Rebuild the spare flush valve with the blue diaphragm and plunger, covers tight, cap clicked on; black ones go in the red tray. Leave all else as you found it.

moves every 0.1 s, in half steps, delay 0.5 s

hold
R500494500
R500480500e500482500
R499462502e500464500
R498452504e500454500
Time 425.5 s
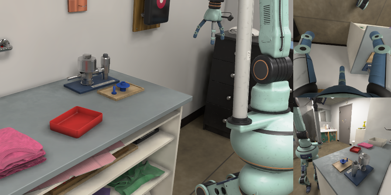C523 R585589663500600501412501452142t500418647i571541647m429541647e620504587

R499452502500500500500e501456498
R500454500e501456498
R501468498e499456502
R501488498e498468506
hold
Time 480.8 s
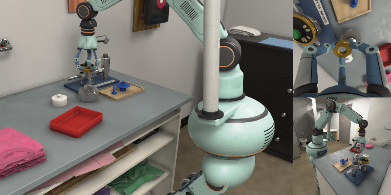C523 R440619601500600500504500400044t500470646i526515646m474515646e514517581

R500510500t500503499i495498499m505497499
Rt500499500i501501500m499500500
Rt500497500i503501500m497502500
Rt500495500i504502500m496503500
Rt500493500i506503500m495503500
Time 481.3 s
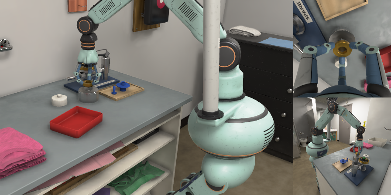C523 R442632594500600500504500400044t500470646i525515646m473515646e511519578

Rt500495500
hold
hold
hold
R500482500t500505500i495497500m505497500
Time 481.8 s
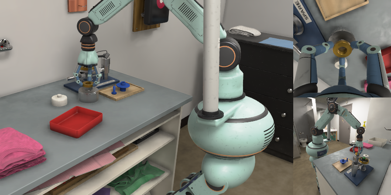C523 R442632594500600500504500400055t500464646i530517646m469518646e511520578

R498462504t500511500i490495500m510494500
R495448517t500511500i490495500m510494500
R492442536t500505499i492496498m508496498
R488440562t500503500i497498500m503499500
R483444584t500507498i492495497m509495497
R478464597t500516494i481489491m519489491
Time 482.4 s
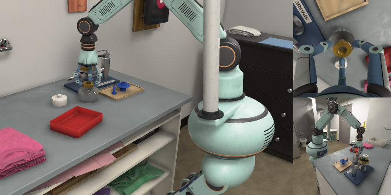C523 R442629594500600500504500400055t500465646i531518646m469518646e512518578

R478480603t500502499i496498499m504498499
R478492603t500494503i508504504m492505504
R479502593m488507506
R486524566t500495502
R491542539
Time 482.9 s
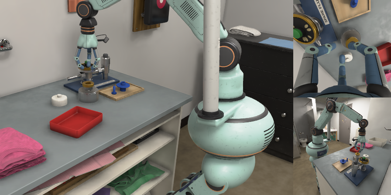C523 R438614609500600500504500400027t500477645i518511644m482511644e513519584

R496544516
R498534504
R500520500
hold
hold
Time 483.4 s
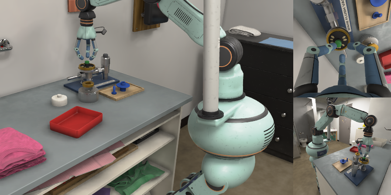C523 R434616632500600499504499400035t500474646i522512646m479513647e508533595

Rt500505500i495497500m505497500
Rt500511500i490494500m511494500
Rt500511500i489494500m511493500
Rt500509500m504497499
Rt500506496i491495494m508495494
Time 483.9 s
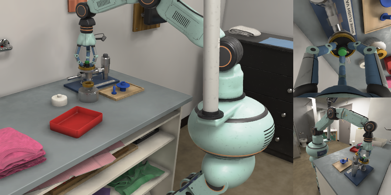C523 R433622633500600500504500400036t500474646i522513647m478513647e507534595

Rt500515490i479488485m521488485
Rt500524484i470482475m530482476
Rm529483477
Rt500521488i473485480m526485481
R500496500t500515492i479489486m520489487
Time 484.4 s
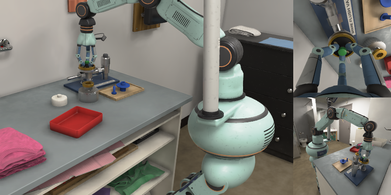C523 R433622634500600500504500400019t500482647i515509648m485509647e507534595

R500492500
R500490500
R500488500t500517491i477488485m522488486
R500488500t500520489i474486482m525486483
Rt500522487i471484478m528485479
Rt500523487i470483477m529484478
hold
R501492498t500521488i472484479m527485480
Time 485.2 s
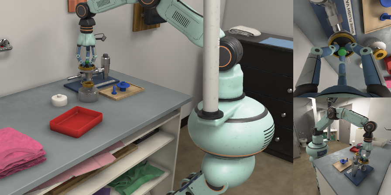C523 R433622633500600500504500400017t500483645i515508646m487508646e507534595

R501480498t500519490i474486482m525486483
R500466500t500517491i476487484m523488485
R500452500t500516491i478487485m521489486
R501450498t500515492i479488486m521489487
R501452492m520490487
R504464480t500514493i480489487m519490488
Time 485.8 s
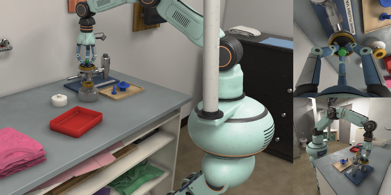C523 R433620633500600500504500400017t500484645i515508646m487508646e507534595

R504490454
R504506426
R506510405
R505508396t500513493i481489488m518491489
R506510395t500512494i483490489m516492490
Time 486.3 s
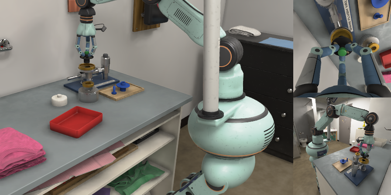C523 R433608631500600500504500400017t500483645i515508646m486508646e509529593

R506510395t500513493i481489488m518491489
R505510396i481490488
R505512396
R504512396t500512494i483491490m516492491
R504512394t500510495i485492491m514493492
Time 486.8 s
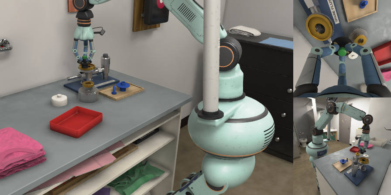C523 R435611607500600500504500400017t500483645i515508646m486508646e512519582

R505512396t500508496i487493493m512494494
R505512396
R506512395t500509496
R505512396t500510496i485492492m513494493
R505514396t500509496i486493493m512494494
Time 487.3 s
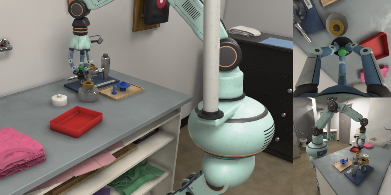C523 R436614578500600500504500400017t500483645i515508646m486508646e514514570

R505512396
R505512396t500510495i485492492m513494493
R505512398t500509496i486493493m512494494
R505514409
R503516428t500510496i485492492m513494493
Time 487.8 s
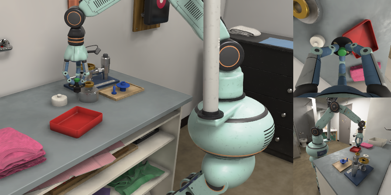C523 R437617552500600500504500400018t500483646i515508646m486508646e513514561

R502524458t500509496i487492492m512494494
R500528483500500500500
R501520498
R500506500
hold
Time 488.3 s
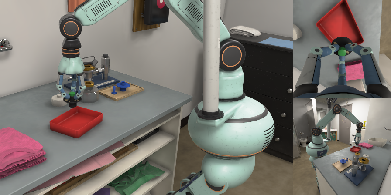C523 R438622524500600500504500400018t500483646i515508646m486508646e511517547

hold
hold
R495514496i487493493m511495494
R492530493t500508496i488494494m511495495
R492548493m510495495
R495556496
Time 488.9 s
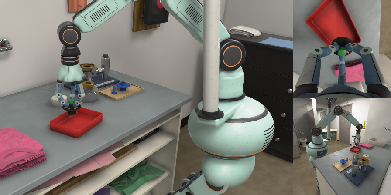C523 R438625522500600500504500400018t500483646i515508646m486508646e509519545

R498550499t500507497i489494494
R500534500t500508497i488493494m511495495
R500522500t500507497i489494494m510496495
R500516500t500505498i492496496m507497497
R500508500t500502499i497499499m503499499
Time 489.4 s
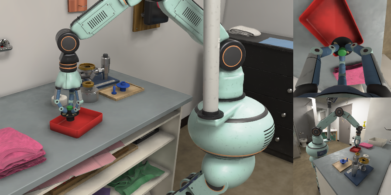C523 R437633521500600500504500400018t500483645i515508646m486508646e506522544

Rt500499500i501501500m499500500
Rt500497500i502501500m497501500
Rt500495500i504502500m496502500
Rt500494500i505503500m493504500
Rt500496500m495503500
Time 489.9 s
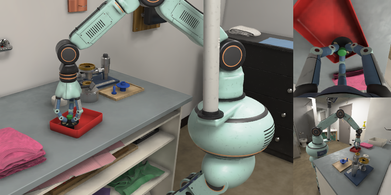C523 R437641521500600500504500400019t500482646i516509646m486509646e503527543

hold
hold
hold
R500494500
R502488501t500500501
